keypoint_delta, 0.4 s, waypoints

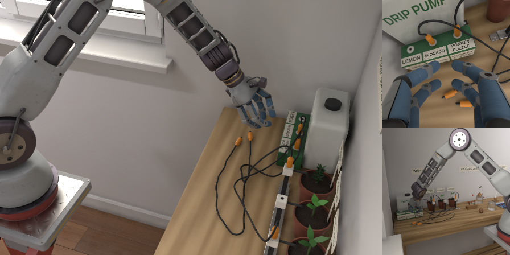R 215 707 903, 60 79 -14, -48 21 -85, 18, tips 18 -17 147, 18 17 147, -18 17 146, -18 -17 147. Base. Camera 809, 0 63 77, 100 0 0

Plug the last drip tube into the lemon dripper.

R486490497481516494458527520t500500500i500500500m500500500r500500500 B500500500
